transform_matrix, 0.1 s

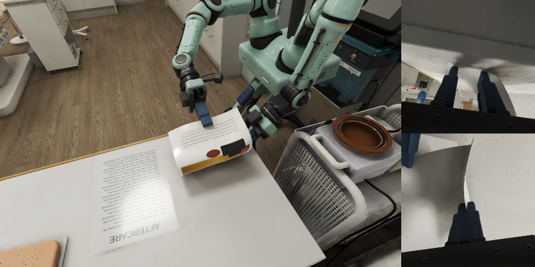R 418 378 905, 0 96 -26, 0 26 96, 2. L 324 390 800, 78 0 -63, 0 100 0, 34. Camera 553 759 1308, -20 -64 -74, -95 33 -3
right matrix: -1.000 0.001 -0.001 0.418 0.000 0.263 0.965 0.378 0.001 0.965 -0.263 0.905; gripper: 0.002
left matrix: -0.628 0.003 0.778 0.324 0.004 1.000 0.000 0.390 -0.778 0.003 -0.628 0.800; gripper: 0.034

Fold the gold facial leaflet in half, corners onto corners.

right matrix: -1.000 0.001 0.000 0.418 0.000 0.262 0.965 0.379 0.001 0.965 -0.262 0.904; gripper: 0.000
left matrix: -0.640 -0.006 0.768 0.323 -0.001 1.000 0.007 0.389 -0.769 0.004 -0.640 0.793
